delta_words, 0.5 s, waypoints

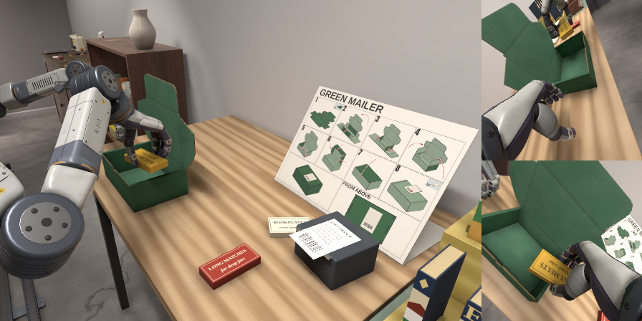R -236 355 747, 0 100 0, 63 0 78, 47, tips 15 13 124, 21 76 125, 4 76 125, -12 75 122, -27 72 109. L -418 404 1008, 6 100 -4, -86 7 50, 70, tips 15 -4 125, 21 -89 126, 4 -90 125, -13 -90 122, -27 -89 109. Base. Camera 1293, 0 44 90, 100 0 0

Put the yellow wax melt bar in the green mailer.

R left 51 down 27 away 80 cw 14 close 15t500514498i500492499m500496499r500499500l500500500 L right 0 tipaway 0 close 1t500500500i500500500m500500500r500500500l499497499 B500500500
